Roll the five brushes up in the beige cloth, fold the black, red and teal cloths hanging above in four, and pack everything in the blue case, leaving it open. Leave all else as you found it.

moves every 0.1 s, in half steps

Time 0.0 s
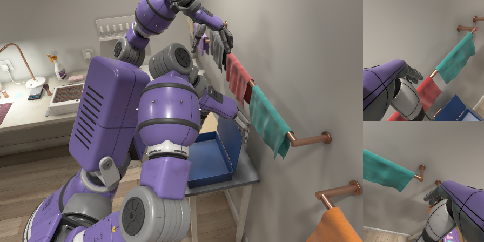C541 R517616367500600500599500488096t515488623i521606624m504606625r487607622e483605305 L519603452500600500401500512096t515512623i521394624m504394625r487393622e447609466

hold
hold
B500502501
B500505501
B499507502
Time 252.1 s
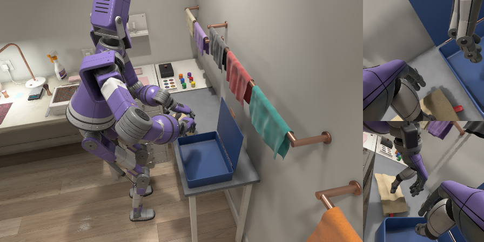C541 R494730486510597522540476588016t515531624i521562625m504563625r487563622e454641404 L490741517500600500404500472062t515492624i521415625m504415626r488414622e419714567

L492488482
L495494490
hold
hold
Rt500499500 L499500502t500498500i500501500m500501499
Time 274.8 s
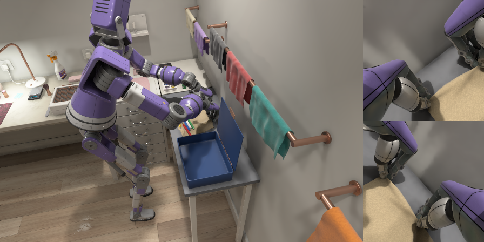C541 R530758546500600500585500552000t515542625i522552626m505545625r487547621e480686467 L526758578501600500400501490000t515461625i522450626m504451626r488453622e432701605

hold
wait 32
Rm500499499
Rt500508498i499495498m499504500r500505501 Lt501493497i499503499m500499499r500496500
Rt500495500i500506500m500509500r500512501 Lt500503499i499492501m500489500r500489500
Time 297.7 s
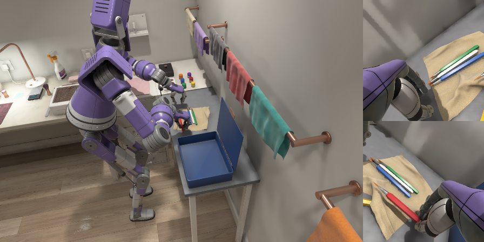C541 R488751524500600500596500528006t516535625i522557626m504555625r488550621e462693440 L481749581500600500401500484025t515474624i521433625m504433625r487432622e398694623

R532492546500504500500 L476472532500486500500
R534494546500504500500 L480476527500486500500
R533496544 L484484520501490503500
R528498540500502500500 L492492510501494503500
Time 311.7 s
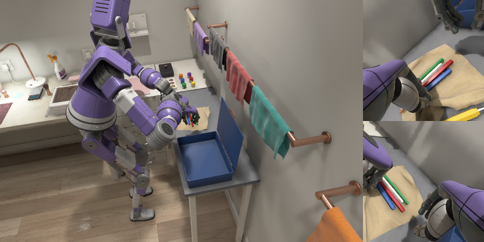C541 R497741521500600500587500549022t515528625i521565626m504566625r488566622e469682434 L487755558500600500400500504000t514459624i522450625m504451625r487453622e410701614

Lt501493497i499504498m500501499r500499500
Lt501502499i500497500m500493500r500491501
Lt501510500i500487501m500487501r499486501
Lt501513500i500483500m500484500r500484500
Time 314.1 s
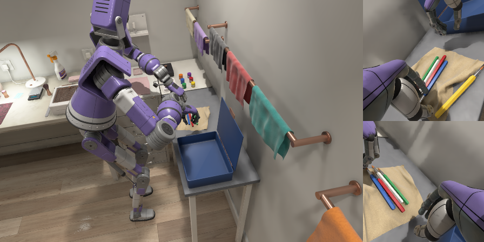C541 R497741521500600500587500549022t515528625i521565626m504566625r488566622e469682434 L480746570500600500408500540024t515473624i521434625m504434625r488434621e408683633

L494494511500510500500
hold
L499500502
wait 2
Lt500501501i500498501
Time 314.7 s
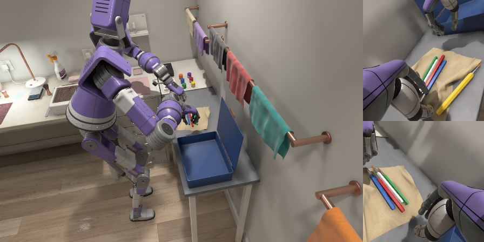C541 R497741521500600500587500549022t515528625i521565626m504566625r488566622e469682434 L480745571500600500410500543024t515473624i521434625m504434625r488434621e408680635

Lt500509502i499488502m501508494r500505498
Lt500522502i497475502m502521476r501518485
Lt500532499i495468498m502521461r502527464
Lt500529497i495475496m502511461r502519455
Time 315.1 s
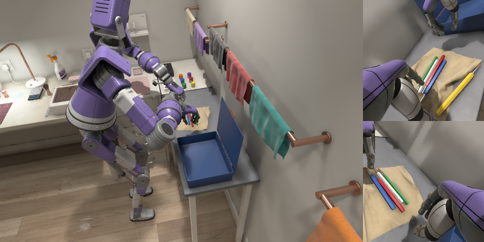C541 R497741521500600500587500549022t515528625i521565626m504566625r488566622e469682434 L480745571500600500410500543056t515501626i517403626m506457591r489459593e408680635

Lm501502479r501505468
Lm500501492r500498484
Lm500500496r500499493
hold
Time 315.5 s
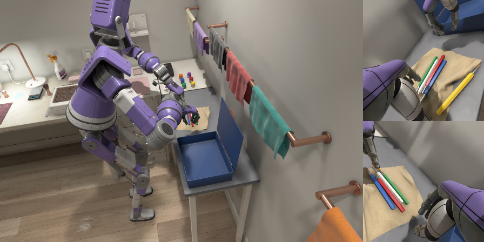C541 R497741521500600500587500549022t515528625i521565626m504566625r488566622e469682434 L480745571500600500410500543071t515512623i515395624m506457575r490459567e408680635

L499502497t500490501i500505501
L498502495500498500500t500485501i500511501
L497504490500494500500t500486499i500512501
L495506483500490500500t500489493i500512494
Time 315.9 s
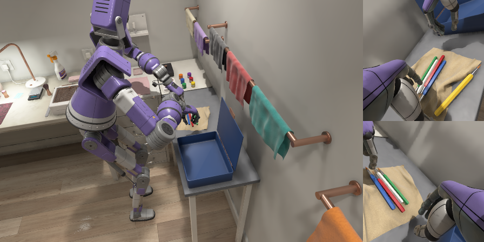C541 R497741521500600500587500549022t515528625i521565626m504566625r488566622e469682434 L480746570500600500409500541049t515496623i515408625m506457575r490460567e407681634

L494510476500488500500t501488486i500513487
L493510472500486500500t501490485i501512484
L494512470500484500500t501490489i501510489
L494512470500484500500t501489495i502510495
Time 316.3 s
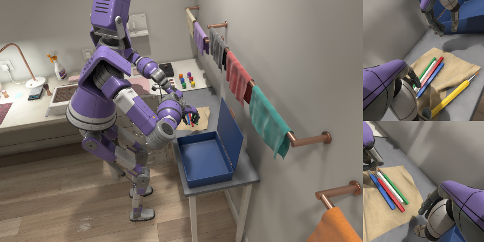C541 R497741521500600500587500549022t515528625i521565626m504566625r488566622e469682434 L478748564500600500405500531026t517482607i516425608m506457575r490460567e406688629

L492512469500484500500t500492498i501509499
L492510469500484500500t500497500i500505500
L491512471500484500500i500504500
L493512472500486500500
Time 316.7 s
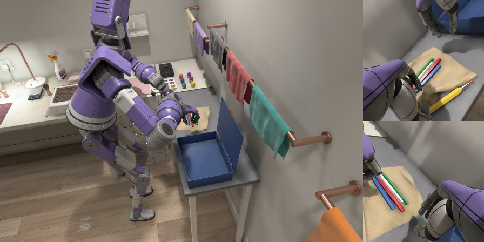C541 R497741521500600500587500549022t515528625i521565626m504566625r488566622e469682434 L477751558500600500402500520017t517477607i517432608m506457575r490460567e405695622

L494514475500488500500t500498500
L495514479500492500500t500500499
L495514485500494500500t500497499i500503499m500500498r500500498e499512485
L498516489t500498500i500501500m500499500r500500499
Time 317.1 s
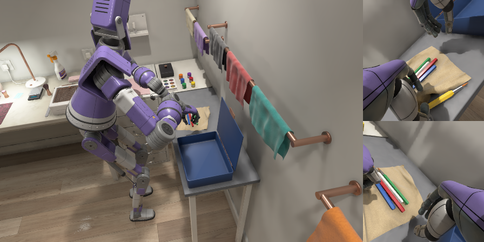C541 R497741521500600500587500549022t515528625i521565626m504566625r488566622e469682434 L475753555500600500401500515015t517475606i517434608m506457574r490460566e403699617

L499516491t500499500i500501500
L499516491t501499500i500499500m500500501r500500501
L498514493i500499500
L499514496
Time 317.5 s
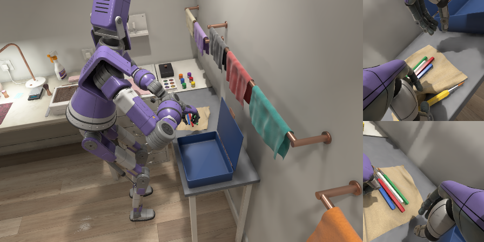C541 R497741521500600500587500549022t515528625i521565626m504566625r488566622e469682434 L475757553500600500401500514013t518473606i517434608m506456574r490460566e403701615

L499510497
L501508498
L500508500
hold
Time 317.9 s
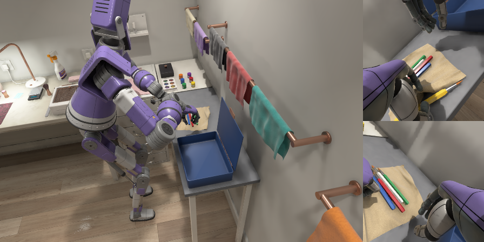C541 R497741521500600500587500549022t515528625i521565626m504566625r488566622e469682434 L475759552500600499401500514013t518473606i517434608m506457574r490460566e403701614

hold
hold
L500500500
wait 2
L500502500
L499504502
L497510501
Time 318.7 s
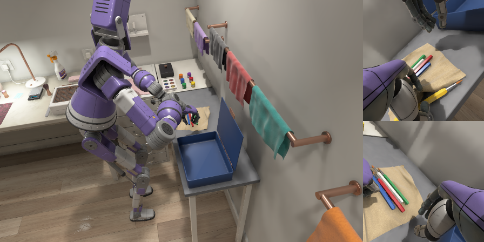C541 R497741521500600500587500549022t515528625i521565626m504566625r488566622e469682434 L475759553500600499401500514013t518473606i517434608m506457574r490460566e403701614

L497512503
L497514503
L497514503
L499514502
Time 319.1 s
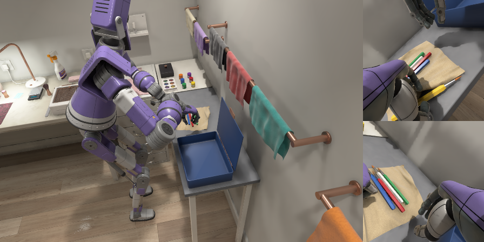C541 R497741521500600500587500549022t515528625i521565626m504566625r488566622e469682434 L475762553500600500401500514013t518473606i517434608m506457574r490460566e402701614

L500512500
L500512500
L500512500
L500508500
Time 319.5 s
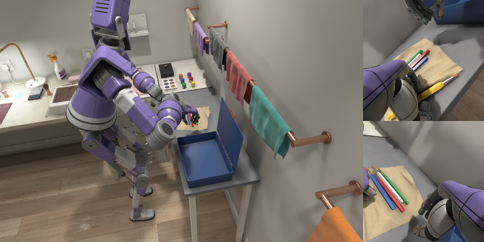C541 R497741521500600500587500549022t515528625i521565626m504566625r488566622e469682434 L474764553500600500401500514013t518473606i517434608m506457574r490460566e402702614

L500504500
hold
L500502500
hold
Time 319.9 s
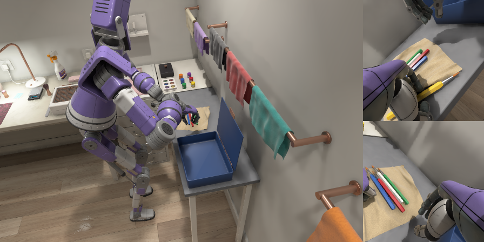C541 R497741521500600500587500549022t515528625i521565626m504566625r488566622e469682434 L475765553500600499401500514013t518473606i518434607m506457574r490460566e402702613

hold
Lt500495500i500504500
hold
Li501504500
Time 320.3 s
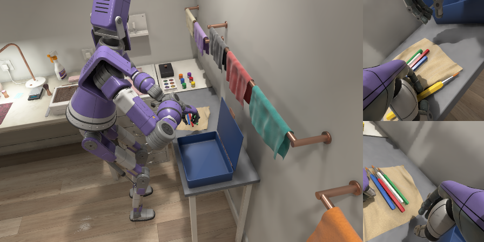C541 R497741521500600500587500549022t515528625i521565626m504566625r488566622e469682434 L475765553500600499401500514008t518470606i518437607m506457574r490460566e401702613

Lt500498500i501504501
Li500504501
Lt500498500i500504501
Lt500497500i500504500
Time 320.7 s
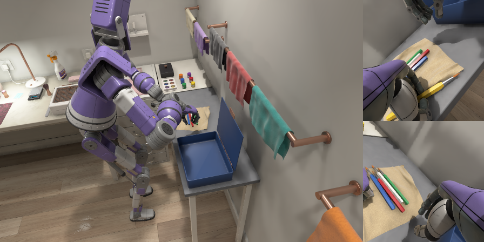C541 R497741521500600500587500549022t515528625i521565626m504566625r488566622e469682434 L475764553500600499401500514004t518467606i518441608m506457574r490460566e402702613

Lt500499500i500500501
Lt500498499i500502499m500500499r500500499
Lt501497498i501504498m500500497r500500497
hold
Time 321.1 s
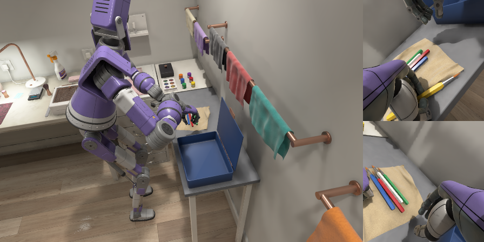C541 R497741521500600500587500549022t515528625i521565626m504566625r488566622e469682434 L475765553500600499401500514002t518466606i518442607m506457573r490460565e402702613

Lm500500497r500500497
Lt500497499m500500497r500500497
Lm500500497
Li500504499m500500497r500500497
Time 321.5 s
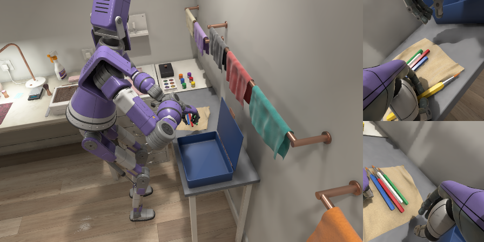C541 R497741521500600500587500549022t515528625i521565626m504566625r488566622e469682434 L475765553500600499401500514002t518466606i519443607m506456569r490460561e402702613

hold
Lt500496498m500500497r500499498
L500502500
hold
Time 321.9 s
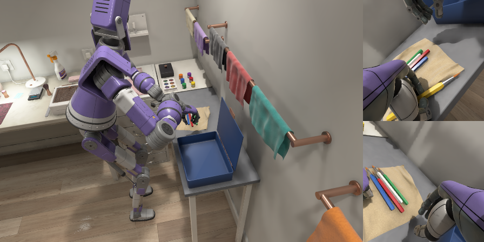C541 R497741521500600500587500549022t515528625i521565626m504566625r488566622e469682434 L475764553500600499401500514001t518466606i518443607m506456566r490459559e402702613

Lm500499499r500499499
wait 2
L500500500
L500496500
L500492500
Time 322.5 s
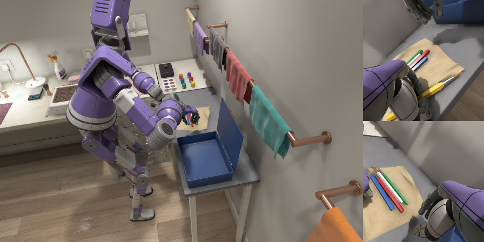C541 R497741521500600500587500549022t515528625i521565626m504566625r488566622e469682434 L474764553500600499401500514002t518466606i518443608m506456564r490458558e402702613

L500486500
L500482500
L502482501
L502484501
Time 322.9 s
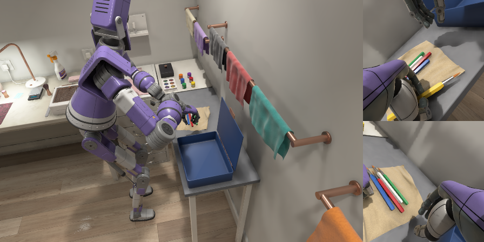C541 R497741521500600500587500549022t515528625i521565626m504566625r488566622e469682434 L474761553500600500401500514002t518466606i518443608m506456564r490458558e402702614

L500486500
L500488500
L500492500
hold
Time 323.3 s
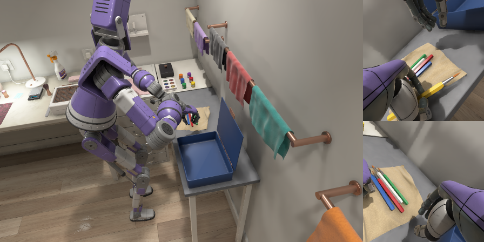C541 R497741521500600500587500549022t515528625i521565626m504566625r488566622e469682434 L475759553500600500401500514002t518466606i518443608m506456564r490458558e402701615

hold
hold
L503500499500498500500
L507498498500494500500
L516498497500488500500
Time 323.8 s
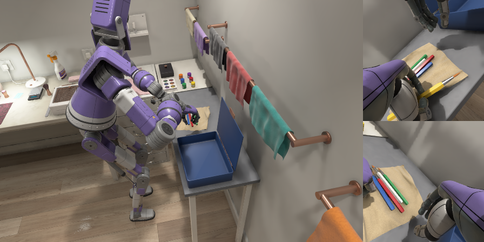C541 R497741521500600500587500549022t515528625i521565626m504566625r488566622e469682434 L475759553500600499401500513002t518466606i518443608m506456564r490458558e402702614

L523498495500484500500e514514479
L529498496500480500500e518518473
L531498496501480498500e517518470
L529498496501482498500
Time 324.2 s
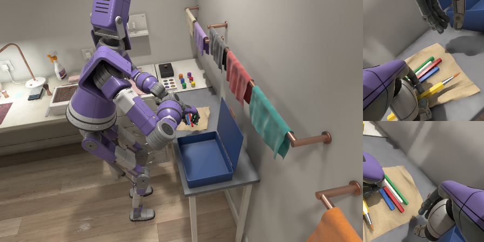C541 R497741521500600500587500549022t515528625i521565626m504566625r488566622e469683434 L481758552500600499400500498002t518466606i518443608m506456564r490458558e405705609

L527500497500486500500
L522504497502490501500
L522508497
L520508499
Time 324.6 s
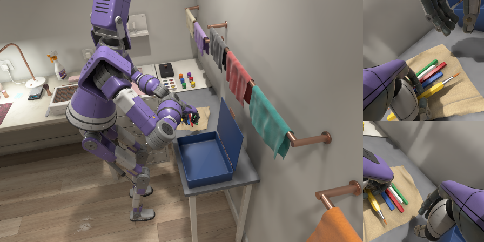C541 R497741521500600500587500549022t515528625i521565626m504566625r488566622e469682434 L486759552500600500400500492002t518466606i518443608m506456564r490458558e408707604

L517508500
L513510498
L509512499
L504512499
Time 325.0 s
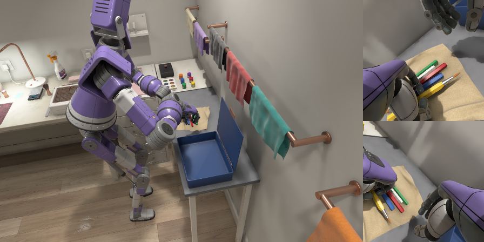C541 R497741521500600500587500549022t515528625i521565626m504566625r488566622e469682434 L488761552500600500400500492002t518466606i518443608m506456564r490458558e410708603

L500512500
L500512500498500499500
L498514499
L497514501
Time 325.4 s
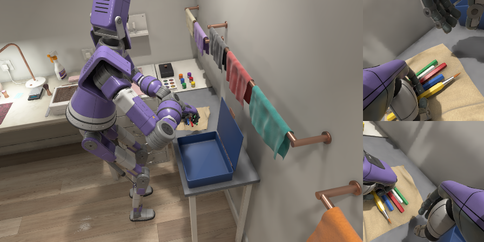C541 R497741521500600500587500549022t515528625i521565626m504566625r488566622e469682434 L489762551502600499400502492001t518466606i519443607m506456564r490458558e410708603

L496514501
hold
L495514502
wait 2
Lt500498499i500502500
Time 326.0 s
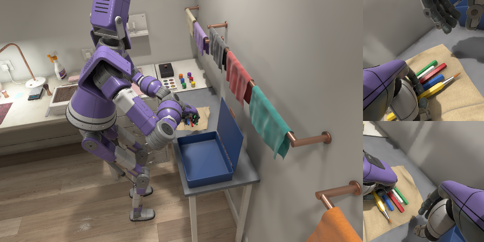C541 R497741521500600500587500549022t515528625i521565626m504566625r488566622e469682434 L489762551502600499400502492001t518466606i519443607m506456564r490458558e409708603

Lt499500500i500499500
Lt500501500
Lt500502500i500498501
Lt500503500i499498501
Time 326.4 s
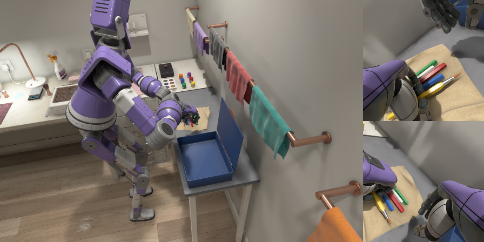C541 R497741521500600500587500549022t515528625i521565626m504566625r488566622e469682434 L489763551502600499400502492003t518467606i519442605m506456564r490458558e409708603

Lt500503499i499496501
Lt500505500i499492502m500501504r500501503
Lt500502500i498491503m500500506r500501505
Li498492504m500500506r500501506
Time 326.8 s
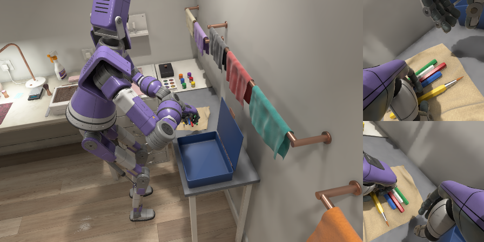C541 R497741521500600500587500549022t515528625i521565626m504566625r488566622e469682434 L489763551502600499400502492011t517472606i518436605m506456568r490459560e409708603

Li499494504m500500505r500501505
hold
Lm500500502
L497512501r500500501
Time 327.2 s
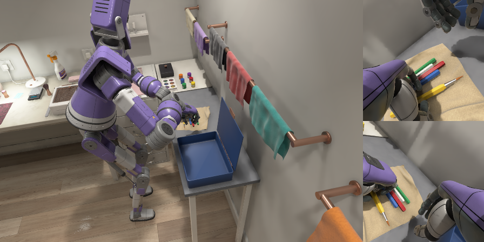C541 R497741521500600500587500549022t515528625i521565626m504566625r488566622e469682434 L489763551502600499400502492013t518472606i517432608m506456573r490460565e409708603

Li500500502m500500501
hold
L495508502i500501502
L495504502i500501502
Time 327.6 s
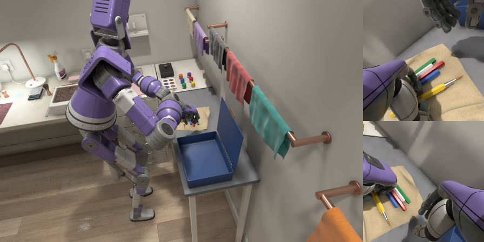C541 R497741521500600500587500549022t515528625i521565626m504566625r488566622e469682434 L489763551502600499400502492012t518472606i517432608m506456574r490460566e409708603

L497500501
L497494501
L497486501i500501500
L496482505501502503500i500501498
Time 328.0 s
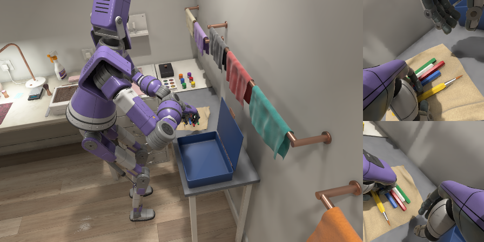C541 R497741521500600500587500549022t515528625i521565626m504566625r488566622e469682434 L488761551501600500400501492011t518471606i517433610m506456574r490460566e409708603

L495478507500506500500
L492476516500512500500
L487474525500518500500
L484472533500524500500e498462563
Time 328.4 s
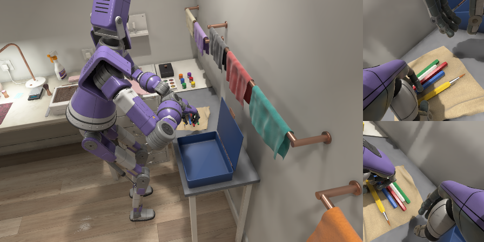C541 R497741521500600500587500549022t515528625i521565626m504566625r488566622e469682434 L487757554501600500400501498011t518471606i517434608m506456574r490460566e409705609

L482472538500528500500
L482472538499528502500
L479470539499528502500
L481472536499528502500
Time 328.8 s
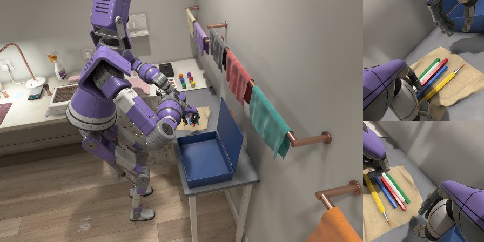C541 R497741521500600500587500549022t515528625i521565626m504566625r488566622e469683434 L483750562500600500402500520011t518471606i517434608m506456574r490460566e408695623

L483476534500526500500
L488480528500520500500
L491486520500514500500
L494492511
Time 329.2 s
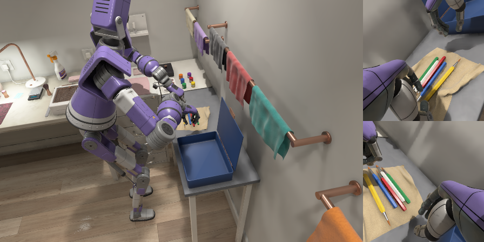C541 R497741521500600500587500549022t515528625i521565626m504566625r488566622e469683434 L480746568500600500406500534011t518471606i517434608m506456574r490460566e407686631

hold
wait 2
Lt500501502i500499502m500500501
Lt500506509i499491511m499499512r500501505
Lt500520517i498477516m498490532r499499525
